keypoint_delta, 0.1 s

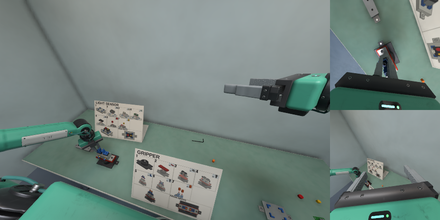R 201 130 256, -51 32 80, 86 11 51, 110. L -438 647 388, 0 100 0, 79 0 61, 13. Base. Head 15 40. Camera 1637, 0 64 77, 100 0 0

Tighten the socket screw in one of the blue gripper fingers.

R500500500 L498500499493501506508501492 B500500500
